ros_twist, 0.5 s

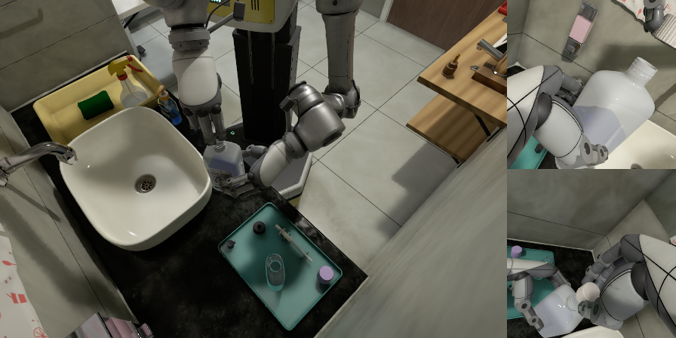R 533 131 408, 0 0 -100, 89 46 0, 20, tips 16 34 133, 26 70 135, 7 70 135, -11 47 60. L 536 140 263, 8 -88 -47, -100 -9 0, 51, tips 13 -16 134, 25 -83 135, 7 -84 136, -11 -84 132. Base. Camera 844 350 856, -47 -22 -85, -36 93 -4

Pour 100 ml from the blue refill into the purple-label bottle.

right_twist: {linear: {x: -0.011, y: 0.006, z: -0.029}, angular: {x: 0.00, y: -0.01, z: -0.03}}
right_gripper: {position: 0.005}
right_thumb: {thumb_x: 0.000, thumb_y: 0.000, thumb_z: 0.000}
right_index: {index_x: 0.000, index_y: 0.000, index_z: 0.000}
right_middle: {middle_x: 0.000, middle_y: 0.000, middle_z: 0.000}
right_ring: {ring_x: 0.000, ring_y: 0.000, ring_z: 0.000}
left_twist: {linear: {x: 0.053, y: 0.126, z: -0.036}, angular: {x: 0.56, y: 0.06, z: 0.03}}
left_gripper: {position: 0.036}
left_thumb: {thumb_x: 0.000, thumb_y: -0.001, thumb_z: -0.002}
left_index: {index_x: 0.000, index_y: 0.000, index_z: 0.000}
left_middle: {middle_x: 0.000, middle_y: 0.000, middle_z: 0.000}
left_ring: {ring_x: 0.000, ring_y: 0.000, ring_z: 0.000}
cmd_vel: {linear: {x: 0.000, y: 0.000}, angular: {z: 0.000}}
